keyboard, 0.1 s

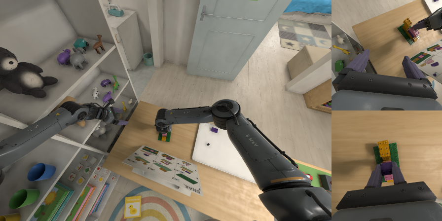R -4 789 302, 6 94 32, 99 0 -17, 31. L -283 656 327, 49 83 27, 53 -4 -85, 94. Base. Camera 890, 0 87 50, 100 0 0

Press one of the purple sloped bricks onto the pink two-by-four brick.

R> d1 f3 x31
